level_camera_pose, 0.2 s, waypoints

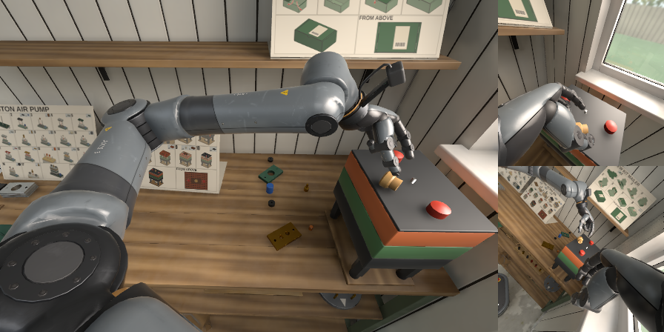R 397 177 -35, 0 100 1, -17 -1 99, 24, tips 16 26 124, 25 67 124, 6 67 125, -13 40 66. L 291 257 302, 46 71 -53, -68 -10 -73, 32, tips 17 -13 124, 26 -79 125, 6 -43 75, -13 -40 67. Base. Head 30 42. Camera 616, 0 67 74, 100 0 0
R599544241500600501483499599024t500500500i500500500m500500500r500500500 L573564325546571447432490427032t500500500i500500500m500500500r500500500 B500500500 E500500

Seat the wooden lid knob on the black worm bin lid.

Rt500499500i500501500 L573570327546571447432490427033m500500499
